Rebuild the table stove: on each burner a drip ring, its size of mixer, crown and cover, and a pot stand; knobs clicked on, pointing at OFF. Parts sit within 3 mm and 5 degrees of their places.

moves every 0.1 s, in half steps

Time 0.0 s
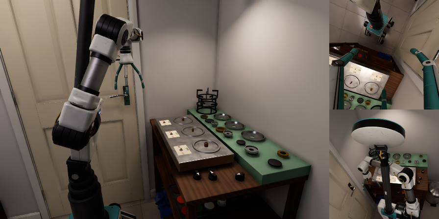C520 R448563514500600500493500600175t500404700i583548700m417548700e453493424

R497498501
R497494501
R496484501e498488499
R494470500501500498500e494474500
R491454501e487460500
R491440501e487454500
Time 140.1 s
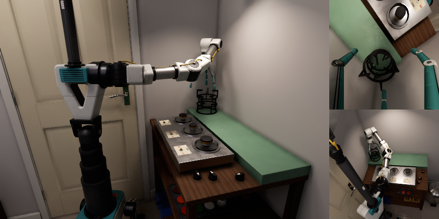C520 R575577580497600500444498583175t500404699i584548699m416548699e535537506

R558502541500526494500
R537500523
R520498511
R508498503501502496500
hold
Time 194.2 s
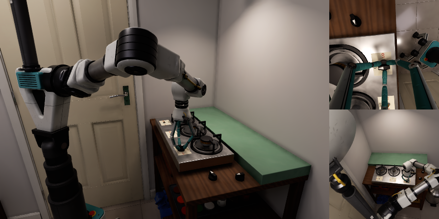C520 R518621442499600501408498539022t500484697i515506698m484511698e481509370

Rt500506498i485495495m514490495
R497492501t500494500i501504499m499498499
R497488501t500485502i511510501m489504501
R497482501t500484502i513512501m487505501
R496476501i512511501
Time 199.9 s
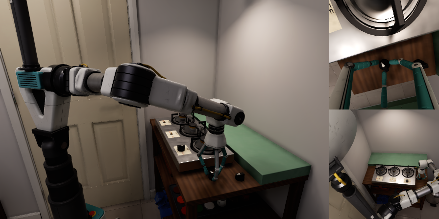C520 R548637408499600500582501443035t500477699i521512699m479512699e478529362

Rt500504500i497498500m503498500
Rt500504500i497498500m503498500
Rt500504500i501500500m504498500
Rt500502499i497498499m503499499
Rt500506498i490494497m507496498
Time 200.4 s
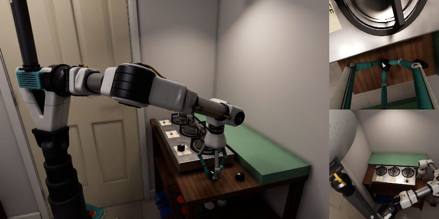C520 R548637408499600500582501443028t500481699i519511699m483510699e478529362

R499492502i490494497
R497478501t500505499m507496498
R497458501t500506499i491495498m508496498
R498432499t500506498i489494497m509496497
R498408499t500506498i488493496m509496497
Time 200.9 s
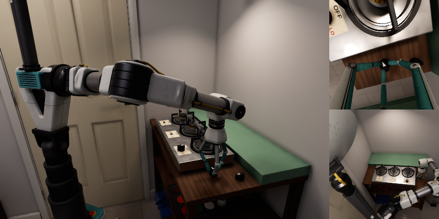C520 R548630408500600500582501443022t500484698i518511699m485506698e477527361

R498386499t500507498i486492495m511496496e486480491
R497374503500506500500t500508498i485491495m512495496e487478494
R494368511500516500500t500509497i483490494m513494495e491476497
R483380530500532500500
R469406561499548502500
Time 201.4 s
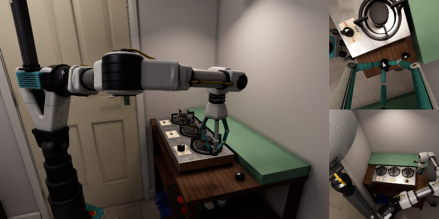C520 R547605410500600501576501435022t500484698i518511699m485506698e473521359

R453438589499562502500
R443468610499570502500
R438486618500572500500e534500531
R438494620500572500500
R438496620500572500500t500511497i481489493m516493494
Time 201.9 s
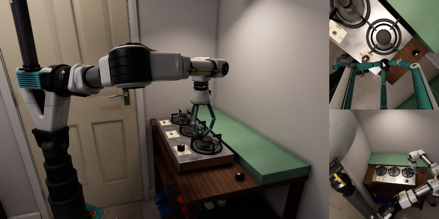C520 R536599432500600500536500407022t500484698i518511699m485506698e477518363

R438496620499572502500t500510497i482489494m515494495
R436496620501572503500t500512496i480488492m517492493
R436496620501572503500t500514495i478486491m519491492
R436496620502574501500t500512496i480488492m517492493
R436496620500574500500t500510497i483489493m515494495e560534567
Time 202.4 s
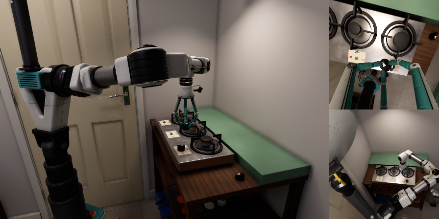C520 R523599457499600501486501401022t500485698i518511699m485506698e487519374

R436498620500574500500t500512496i480488492m517492493
R438496620500572500500t500514495i478486490m519491492
R439508617500572500500i476486490m521490492
R442526609500572500500
R452550585500564500500
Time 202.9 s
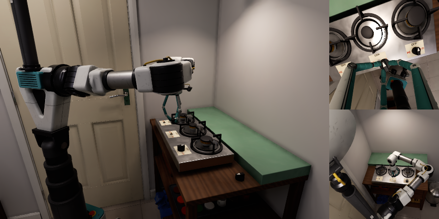C520 R511602482499600500439500421022t500485698i517511699m485506698e500528391

R469566555502548501500
R483568526502528501500t500509498i484490494m514494495
R491558508502514501500
R496540501
R496522499t500509497
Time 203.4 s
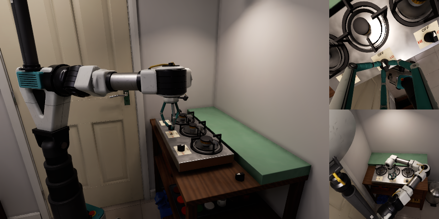C520 R508614487499600501426500433022t500485698i517511699m485506698e503533397

R498510499
hold
hold
hold
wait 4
R496498499498492499500
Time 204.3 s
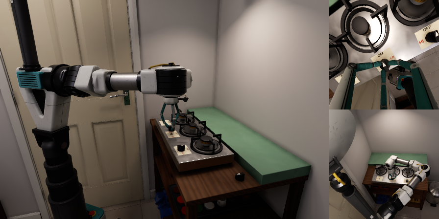C520 R508615487499600501426500432022t500485698i517511699m485506698e503533397

R494500498498486499500
R494508498500486500500
R497514497
R497516497
R498516499
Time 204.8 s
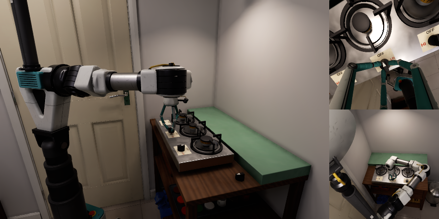C520 R508617486499600501431500428022t500485698i517511699m485506698e503533398

R498516499
R496516499
R496510499
Ri483489493m515494494
Ri484489494m514494495
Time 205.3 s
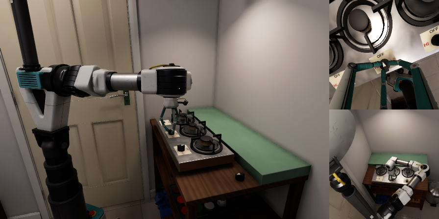C520 R508620486499600501431500428022t500485698i517511699m485506698e503533398

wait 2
R498504499
R498512499
R498518499
R498524499t500511496i482488493m516493494
R498532499t500513496i479487492m519492493
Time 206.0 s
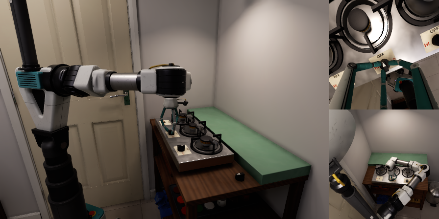C520 R508621487499600501431500428022t500485698i517511699m485506698e503534398

R498536499t500515495i477485491m521490492
R498542499
R498548499
R498550499
R498544499
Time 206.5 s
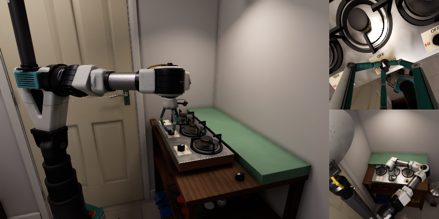C520 R508621487500600502431501428022t500485697i518511697m485506697e504534398

R498522499497498501500
R498498499
R498494499
R499494497
hold
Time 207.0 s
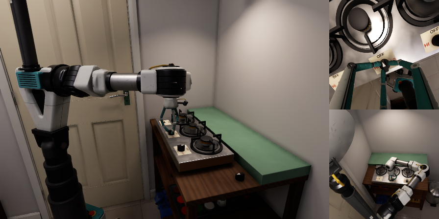C520 R508621487499600500432500427022t500484698i517511698m485506698e504534399

hold
R498494499t500514495i478486491m521491492
R498492499t500507497i485490494m513495495
R498490499t500494500i500498499m499504499
R498486499t500484502i510504501m489510501
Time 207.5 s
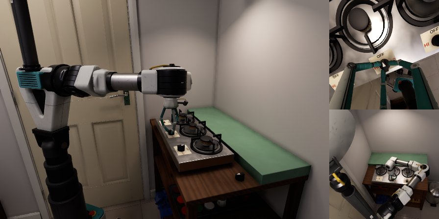C520 R508621487499600500432499427023t500484697i517511699m484506698e504534398

R498472499t500483503i512505501m487511502
R497460497t500490501m488510501
R499436496t500498500i503502500m496503500
R506418487500502500500m500499500
R527416465500514500500e483478463
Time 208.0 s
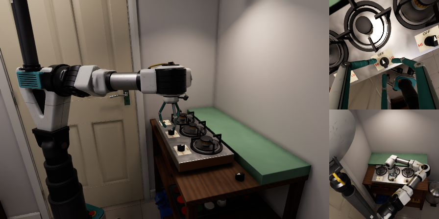C520 R509612486500600501431500427053t500467699i528516699m471517699e503532397

R548426440500528500500e473468444
R569452416500540500500e464464433
R578476402500544500500e458458431
R584492396500546500500
R585498394500546500500
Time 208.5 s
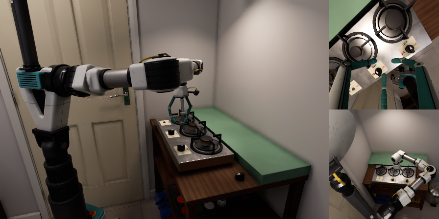C520 R522602470499600501415500447052t500468700i528516699m472516699e496524384

R585498394500548500500
R585498394498548499500
R587498394498548499500e473482468
R587498394498546499500e477488473
R587498394500546500500e484496480
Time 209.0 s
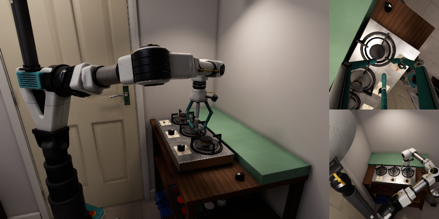C520 R539603450499600501403499475052t500468700i528516699m472516699e489518375

R585498394500546500500e491500489
R584498396500548500500
R585498394498548499500
R585498394499548497500
R585500394499546497500
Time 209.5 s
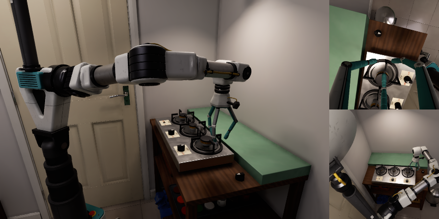C520 R559603426498600501401498512052t500468700i528516699m472516699e487518373

R584506396499546497500
R580520401498546499500
R565550421498546499500e530540529
R545584443498540499500
R523602470498528499500
